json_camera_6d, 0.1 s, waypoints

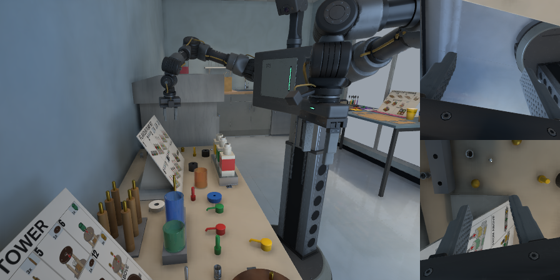R -222 -121 1267, -4 90 44, 95 -10 29, 46. L 254 29 540, 1 96 29, -13 -29 95, 78. Base. Camera 486, -1 -96 -29
{"right": {"position": [-0.222, -0.121, 1.267], "rotation": [-0.308, -0.432, 0.848, 0.951, -0.099, 0.294], "gripper": 0.046}, "left": {"position": [0.254, 0.029, 0.540], "rotation": [-0.992, 0.043, -0.118, -0.125, -0.288, 0.949], "gripper": 0.078}, "base": [0.000, 0.000, 0.000]}

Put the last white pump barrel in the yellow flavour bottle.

{"right": {"position": [-0.297, -0.122, 1.322], "rotation": [-0.303, -0.476, 0.825, 0.951, -0.094, 0.294], "gripper": 0.046}, "left": {"position": [0.254, 0.030, 0.540], "rotation": [-0.993, 0.040, -0.110, -0.117, -0.284, 0.952], "gripper": 0.078}, "base": [0.000, 0.000, 0.000]}
